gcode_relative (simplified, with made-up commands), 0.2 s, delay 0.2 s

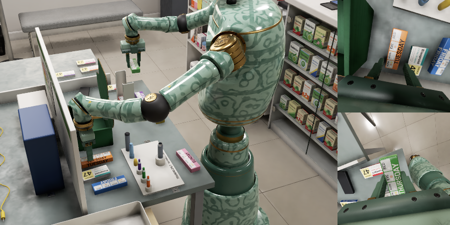R 482 -240 122, 0 0 -100, -93 -38 0, 39. L 532 367 54, -1 0 -100, -49 87 0, 54. Base. Camera 81 1521 1023, 11 -83 -55, -99 -13 1

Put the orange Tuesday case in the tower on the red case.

T1 G91 G1 X0.0 Y0.0 Z0.0 A0.0 B0.0 C0.0 S29.0
T2 G91 G1 X0.0 Y0.0 Z-12.4
